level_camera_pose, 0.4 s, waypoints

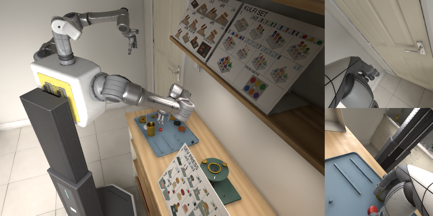R 25 987 1194, 0 100 -1, -75 0 -66, 36, tips 14 24 135, 26 77 135, 7 77 135, -11 44 71. L -206 595 1514, 0 100 0, -16 0 -99, 104, tips 9 10 133, 25 -112 135, 6 -113 135, -11 -113 131. Base. Camera 1083, 0 59 81, 100 -1 0
R506747549500600499425500434036t500500500i500500500m500500500r500500500 L449649629500600500484500401104t500500500i500500500m500500500r500500500 B500500500

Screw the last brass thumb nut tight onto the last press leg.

R490751576500600500461500408037r500500499 L448649629500600500484500401104
